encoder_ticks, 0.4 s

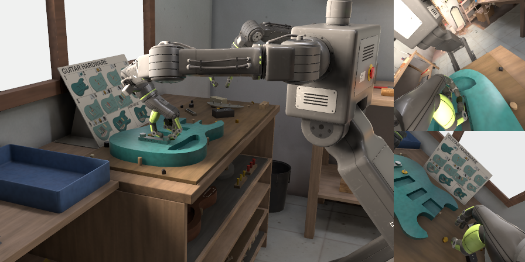R joints 87 56 -81 119 65 -71 49, 483 -177 185, 0 0 -100, 96 28 0, 27, tips 15 26 124, 24 68 125, 6 68 125, -10 40 66, -21 39 60. L joints 88 32 -104 68 125 -97 -126, 460 196 69, -1 -1 -100, 94 34 -1, 6, tips 18 -32 107, 19 -61 108, 6 -45 62, -10 -43 56, -22 -42 51. Torso joints 373. Base. Camera -333 1240 496, 52 -80 -29, -84 -55 1
3042,2685,1129,3401,2783,1235,2610,27,15,26,124,24,68,125,6,68,125,-10,40,66,-21,39,60,3052,2406,861,2817,3471,941,609,6,18,-32,107,19,-61,108,6,-45,62,-10,-43,56,-22,-42,51,373,0,0,2048

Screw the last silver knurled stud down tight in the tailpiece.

3041,2684,1129,3402,2782,1235,2611,27,15,26,124,24,68,125,6,68,125,-10,40,65,-21,39,60,3051,2491,868,2887,3517,1086,828,12,18,-27,108,18,-65,107,6,-45,62,-10,-44,55,-22,-42,51,374,0,0,2048
